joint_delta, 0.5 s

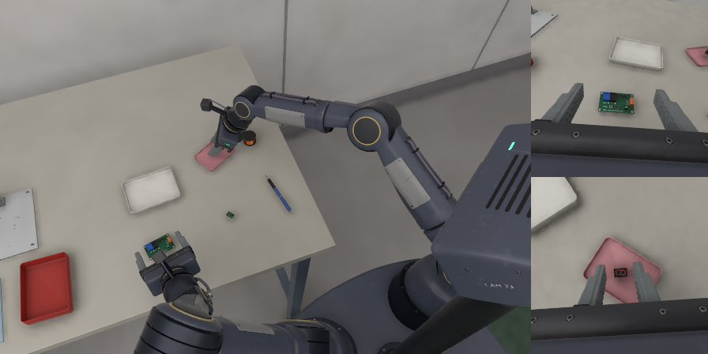R joints -18 73 13 45 -17 47 149, 675 126 46, 27 42 -87, 85 -53 0, 34. L joints 58 12 21 140 147 39 -9, 427 364 101, 89 6 -46, 7 -100 0, 90. Torso joints 495. Camera -52 321 1061, 48 -23 -85, -45 -89 -1

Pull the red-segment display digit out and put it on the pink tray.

R493407498540516553506500
